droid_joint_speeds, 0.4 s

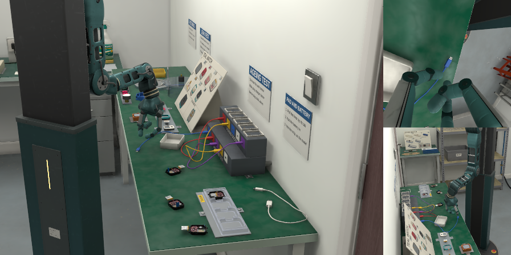R joints 6 -7 99 -24 -88 -119, 301 -40 61, -24 22 -95, -31 90 29, 22, tips 0 -18 147, -18 -11 98, -16 9 153. Torso joints 836. Base. Camera -1230 -1051 775, 83 43 -35, 46 -89 1

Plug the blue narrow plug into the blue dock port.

[-0.06, -0.01, -0.03, -0.02, 0.09, -0.17, 0.85, 0.000, 0.000, 0.000, 0.000, 0.000, 0.000, 0.000, 0.000, 0.000, 0.000, 0.000, 0.000, 0.000]
